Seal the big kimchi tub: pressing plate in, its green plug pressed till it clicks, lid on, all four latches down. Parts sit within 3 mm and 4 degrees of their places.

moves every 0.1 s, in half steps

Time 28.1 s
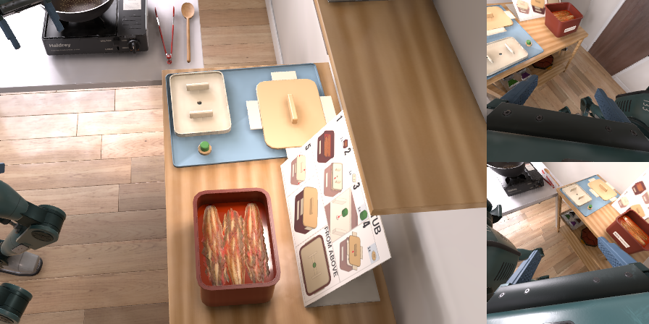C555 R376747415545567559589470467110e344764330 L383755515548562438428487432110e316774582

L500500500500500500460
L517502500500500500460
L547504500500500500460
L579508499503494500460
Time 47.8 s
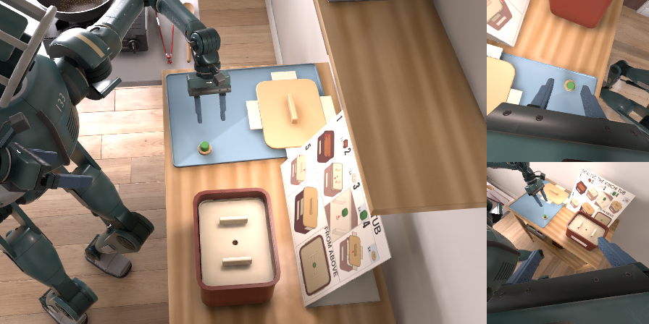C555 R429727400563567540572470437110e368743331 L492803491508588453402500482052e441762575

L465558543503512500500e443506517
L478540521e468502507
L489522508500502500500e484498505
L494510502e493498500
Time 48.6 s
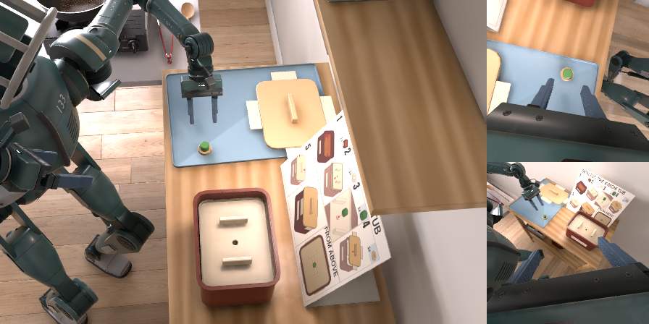C555 R429727399563567539571470437110e368744332 L486813497506588453401500488052e432763578

hold
L503520488
L505542476
L504550475
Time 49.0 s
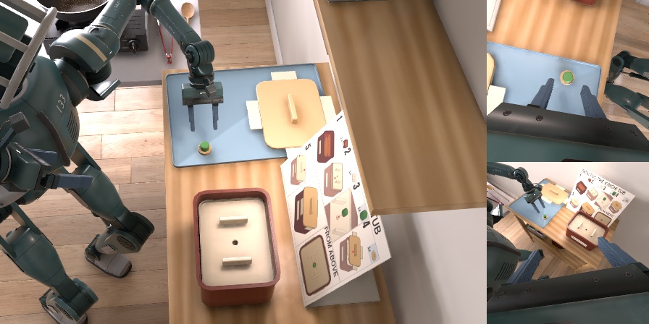C555 R429727400563567539571470437110e368744332 L487819494506588453401500488052e435762577

L504546475
L502542476
L502538479
L501528484
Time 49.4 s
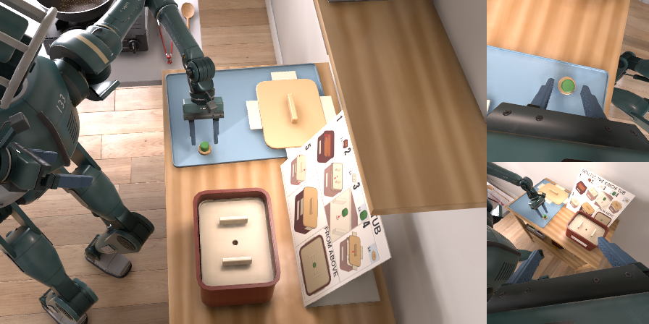C555 R429727400563567539571470437110e368744332 L487828489506588453401500488052e442761575

L500518490
L501512494
L500506497
L502502499
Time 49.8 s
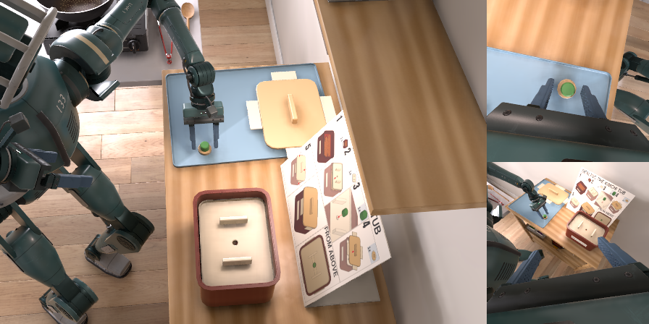C555 R429727400563567539571470437110e368744332 L488830488506588453401500488052e445761574

hold
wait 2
L500500500500500500460
L500500500500500500460
L500500500500500500460
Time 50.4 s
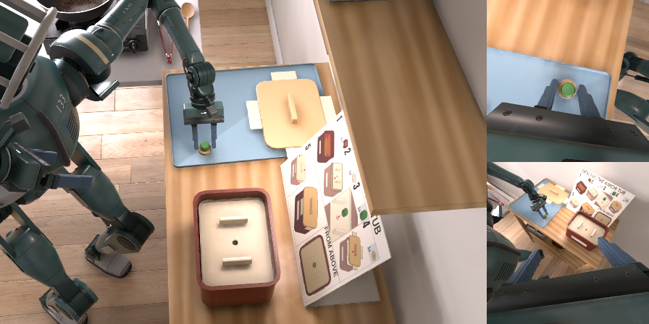C555 R429727400563567539571470437110e368744332 L488830488506588453401500488039e445761574

L500500500500500500461
hold
hold
L502484499
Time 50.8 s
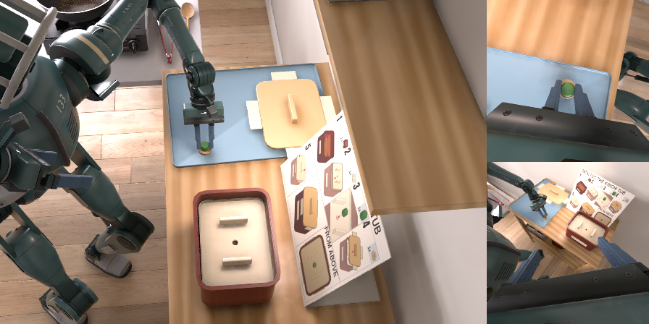C555 R429727400563567539571470437110e368744332 L488830488506588453401500488024e445761574

L505458494
L510430480
L514410462
L520404443
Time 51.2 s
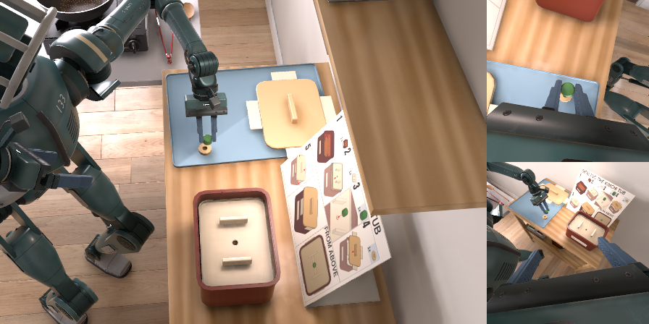C555 R429727400563567539571470437110e368744332 L490816484506588453401500488024e447761573

L522410426
L524422412500502500500
L526436404e595474430
L525446396500502500500e589464419
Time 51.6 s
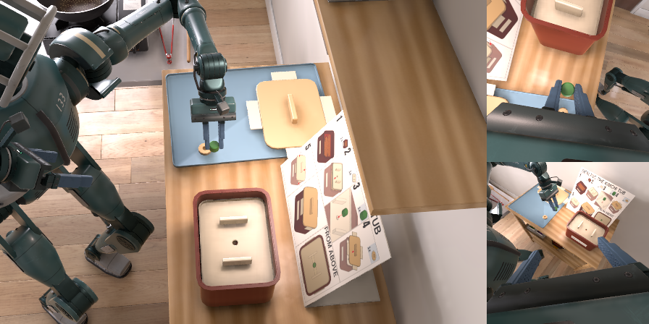C555 R429727400563567539571470437110e368743331 L495798465505589454401500489024e467758561

L526456391e585464407
L529468389499502498500e575470399
L528478384e565476397
L528490384497502500500e554480395
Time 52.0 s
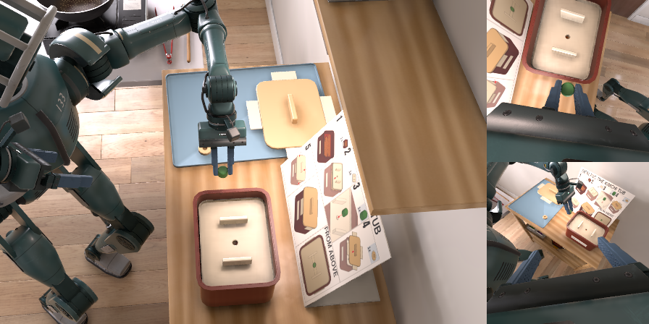C555 R429727400563567539571470437110e368743331 L501790437504589454400500490024e484751539

L528506384e544486392
L529526391499502498500
L528546404499502498500
L523550430
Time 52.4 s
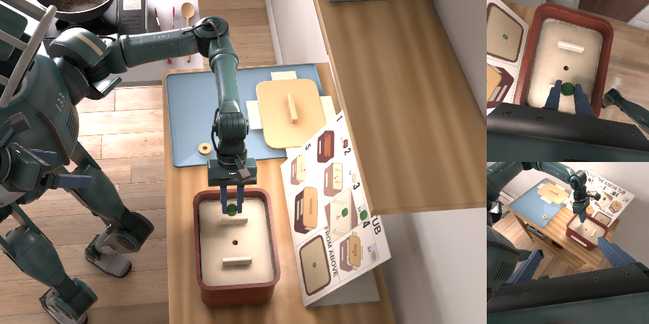C555 R429727399563567539571470437110e368743331 L507795416504588454400500492024e492750516

L514542462
L508528484
L504514495500502500500
L502506499
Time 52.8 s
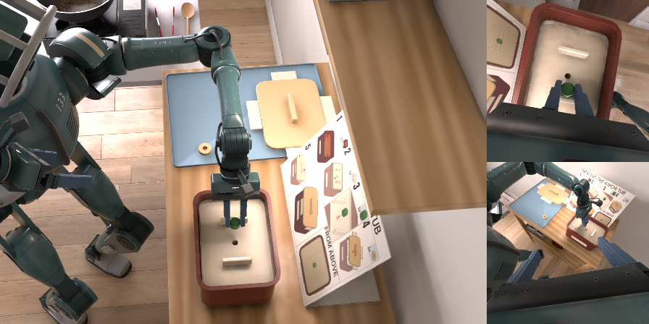C555 R429727400563567539571470437110e368743331 L509801411504588453400500493024e493753510

L500502500
hold
L500500500
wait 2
L502502486
L504506472
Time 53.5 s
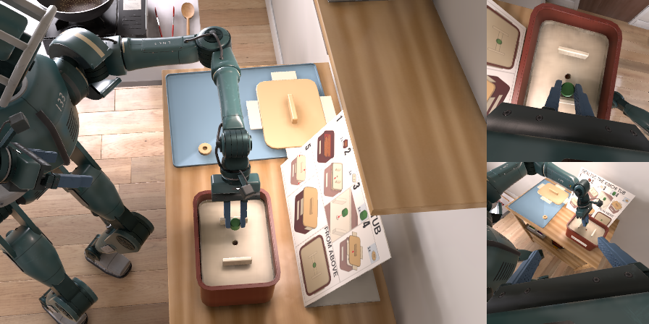C555 R429727400563567539571470437110e368743331 L509801410504588453400500493024e493753509

L502512469
L502518473
L501522482
L500524490
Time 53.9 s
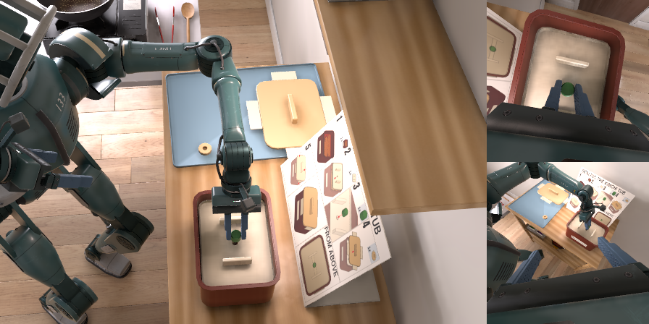C555 R429727400563567539571470437110e368743331 L510805404503588454400500493024e493755503

L500522497
L500520500
L500520500
L500526500
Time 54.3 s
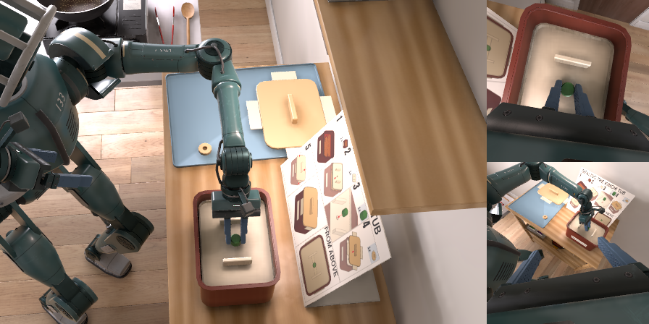C555 R429727400563567539571470437110e368743331 L510808403504588453400500493024e494757502

L500534500
L500542500501500502500
L500546500
L500548500
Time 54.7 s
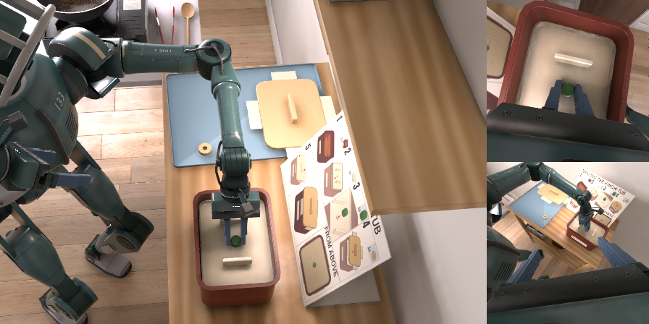C555 R428727400563567539571470437110e368743331 L510810403504587451400501493025e494758503

L500544503
L500542503
L500532503
L500520503
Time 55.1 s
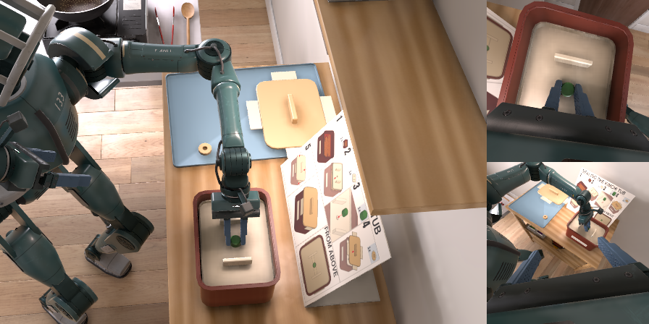C555 R428727400563567539571470437110e368743331 L510810403504587450400501493024e494758503

L501512502
L501508502
L501506502
hold
hold
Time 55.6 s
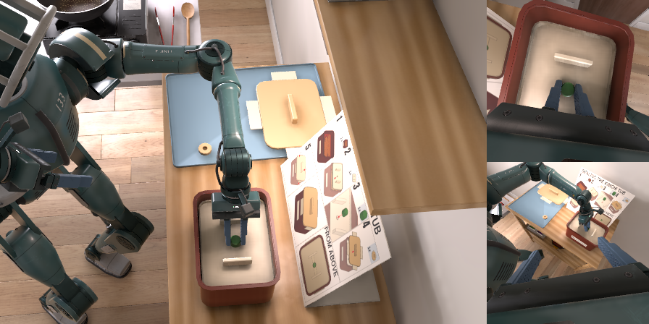C555 R429727400563567539571470437110e368743331 L510810403504588452400501493024e494758503

L500500500500500500500
hold
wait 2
L500500500500500500520
hold
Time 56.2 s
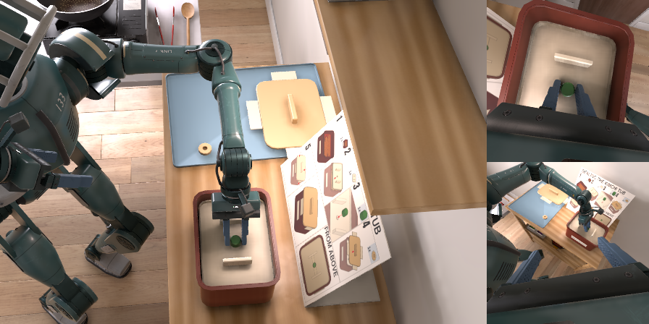C555 R429727400563567539571470437110e368743331 L510810403504588452400500493034e494758503

hold
hold
L502494506501500502500
L506474521
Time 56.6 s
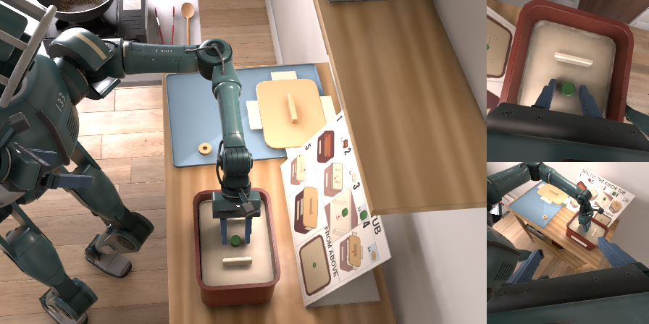C555 R429727399563567539571470437110e368743331 L510809404503588453400500493044e494758503

L512456543
L518446571502498499500
L524448592
L526458602
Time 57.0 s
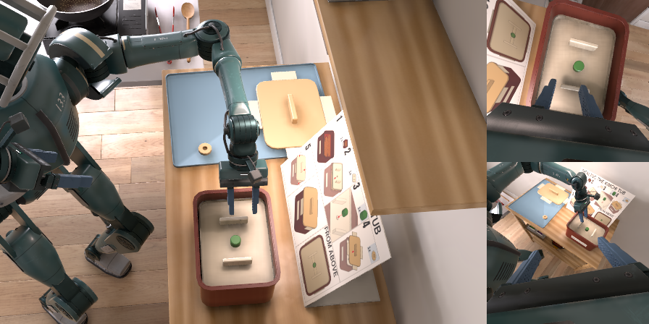C555 R429727400563567540572470437110e368743331 L514798421504588453400501492044e492754517

L528468609
L531474612498500501500
L530478610
L528484611498500501500
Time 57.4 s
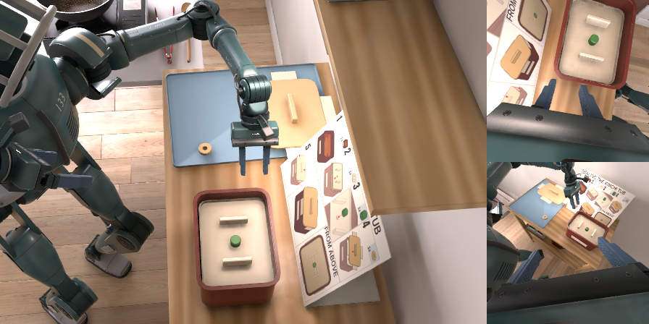C555 R429727400563567540572470437110e368743331 L521792446504587452400500492044e486755536

L529488613497500500500
L531492612497500500500
L531494612497498500500
L531498612497498500500
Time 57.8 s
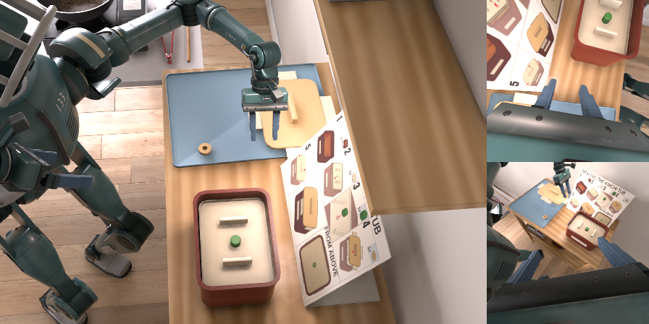C555 R429727399563567540572470437110e368743331 L527790471505586449400500491044e476757551

L532500613496498501500
L531502612496498501500
L532506613497498500500
L532508613497500500500
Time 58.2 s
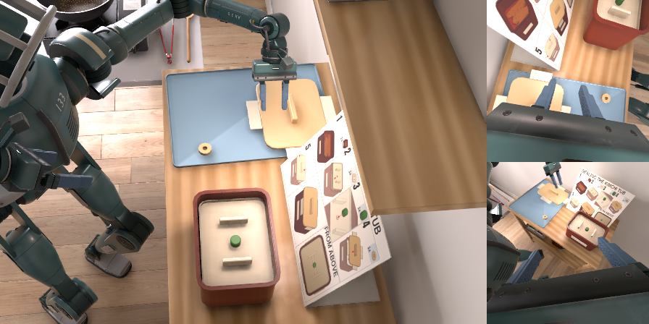C555 R429727400563567540571470437110e368743331 L534791496505584446401500490044e467758560

L531510609497500500500
L532516611497498500500
L532520611497498500500
L532526611497498500500
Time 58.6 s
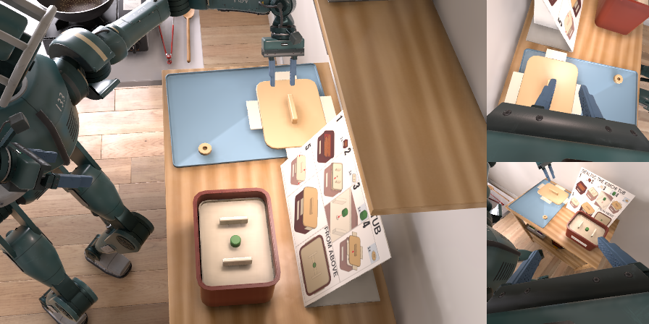C555 R429727400563567539571470437110e368743331 L541795521506583444401500489044e464759563

L532534603497500500500
L531546589
L529550569
Re500502500 L517542537e522500479
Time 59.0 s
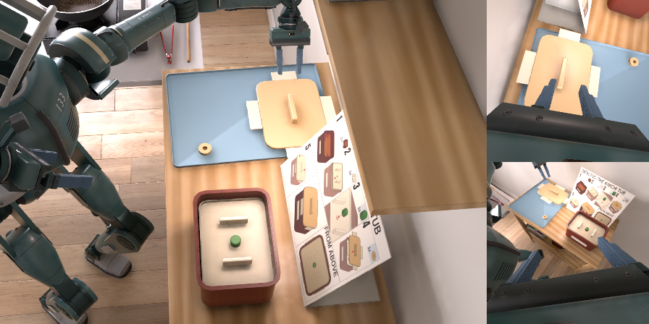C555 R429727400563567539571470437110e368743331 L547803537506582443401500489044e470760558

L510528513
L505514504
L501510502
hold
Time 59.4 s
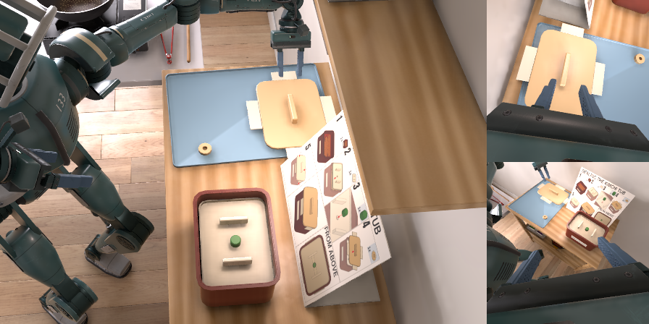C555 R429727400563567539571470437110e368743331 L548808539506582443401500489044e471760556

hold
hold
L506524481
L511550464500498500500
L512566456
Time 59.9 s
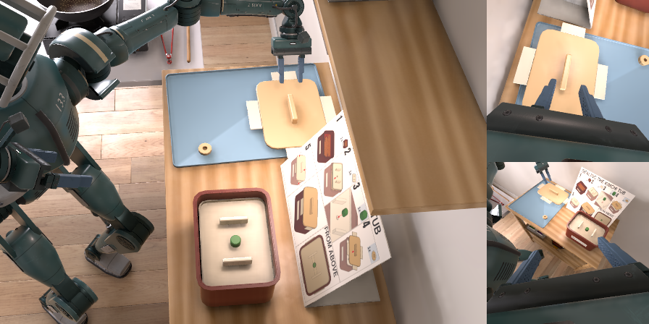C555 R429727400563567539571470437110e368743331 L549813535506582443401500489044e472761556

L512566456
L511556462
L507546470
L505536476
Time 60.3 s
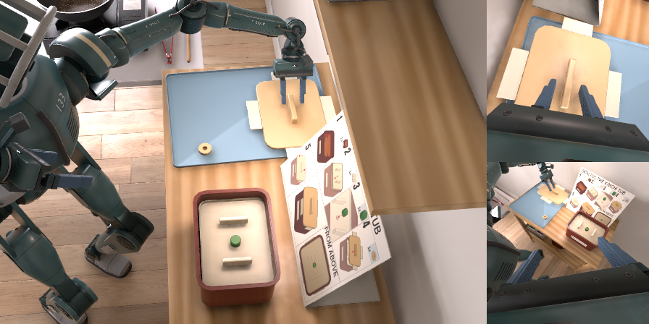C555 R429727399563567539571470437110e368743331 L552825527506582443401500488044e475765552

L503528480
L500518487
L500508493
hold
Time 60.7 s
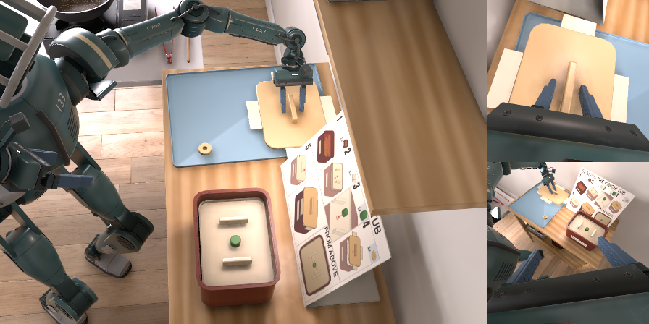C555 R429727400563567539571470437110e368743331 L552830524507582443401500488044e476766551

hold
hold
L501500502500500500460
L501500502500500500460
L500500500500500500460
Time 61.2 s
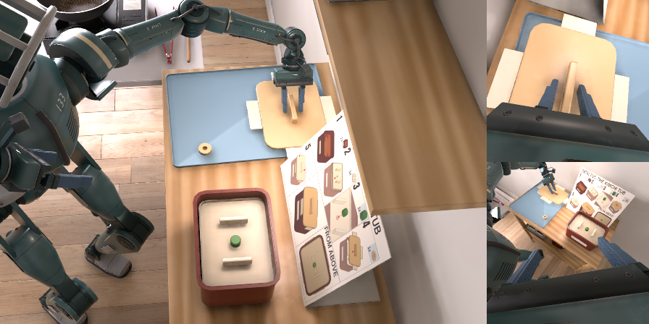C555 R429727400563567539571470437110e368743331 L552830524507582443401500488033e476766551

L500500500500500500467
hold
L500500500
hold
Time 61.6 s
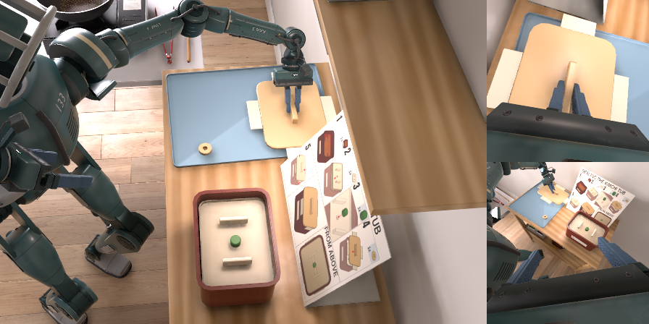C555 R429727400563567539571470437110e368743331 L552830524507582443401500488016e476766551

hold
L494484505
L485458514
L474424519
